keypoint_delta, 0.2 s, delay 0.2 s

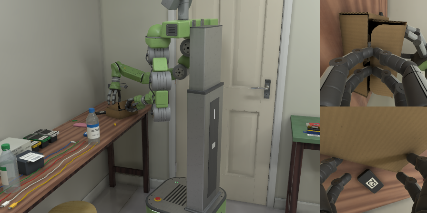R -330 632 2248, -9 94 -34, -19 -35 -92, 103, tips 19 -58 147, 18 61 146, -18 48 148, -18 -49 148. L -220 629 2158, -73 41 55, -33 -91 24, 0, tips 18 4 146, 18 -7 147, -18 -8 147, -18 3 146. Base. Camera 704, 0 28 96, 100 1 0

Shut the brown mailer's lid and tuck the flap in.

R501505499499496488504507515t500501500i500493501m500506500r500494500 L497499501501501502501501502t500488494i500520490m500519490r500485492 B500500500
